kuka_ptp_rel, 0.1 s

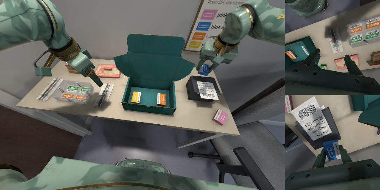R joints 116 44 -98 96 -123 101 -148, 598 -239 127, 18 -3 -98, 20 98 1, 41. L joints 108 63 -79 128 131 -113 72, 451 246 150, 13 -8 -99, 50 86 0, 80. Torso joints 194. Base. Camera 204 9 434, 56 7 -83, 12 -99 0

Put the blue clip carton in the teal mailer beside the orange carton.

R: PTP_REL {A1 0.47, A2 2.21, A3 0.25, A4 6.27, A5 -0.54, A6 0.50, A7 2.82}
R: GRIP(38.7)
L: PTP_REL {A1 0.06, A2 0.02, A3 0.00, A4 0.11, A5 0.04, A6 -0.02, A7 0.10}
